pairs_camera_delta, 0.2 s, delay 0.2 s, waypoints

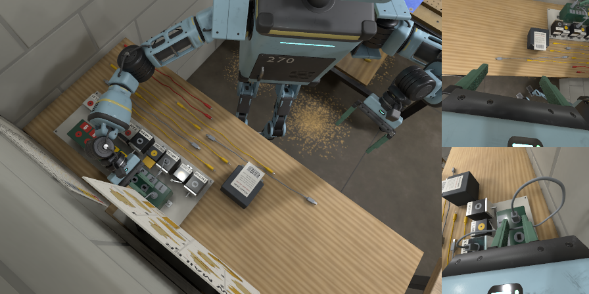R -254 143 1008, 57 67 47, -61 73 -31, 28. L 408 -36 902, -49 64 60, -68 -71 20, 110. Base. Camera 1140, 7 -33 -94

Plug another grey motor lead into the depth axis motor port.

R: position x=-21 y=-32 z=-30 rotation rx=+0.2 ry=-0.2 rz=-0.5 | L: position x=+0 y=+0 z=+0 | base forward=+0 left=+0 turn_left=+0.0
